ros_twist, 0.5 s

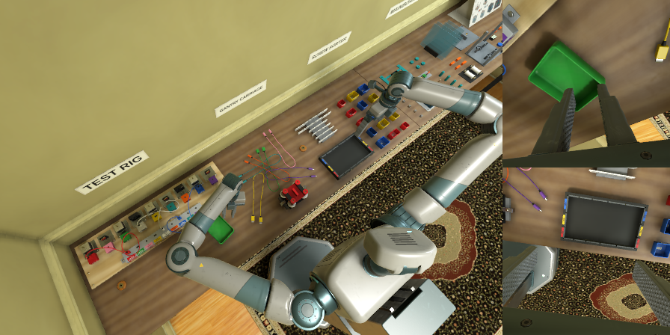R 439 -460 403, 0 0 -100, 0 -100 0, 128. L 537 247 132, -16 27 -95, -49 -85 -16, 31. Base. Camera 245 324 1353, 32 -24 -92, -59 -81 0

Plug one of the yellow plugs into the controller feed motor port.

right_twist: {linear: {x: 0.000, y: -0.002, z: -0.001}, angular: {x: 0.00, y: 0.00, z: 0.00}}
right_gripper: {position: 0.128}
left_twist: {linear: {x: -0.074, y: -0.186, z: -0.080}, angular: {x: 0.06, y: 0.55, z: -0.12}}
left_gripper: {position: 0.031}
cmd_vel: {linear: {x: 0.000, y: 0.000}, angular: {z: 0.000}}
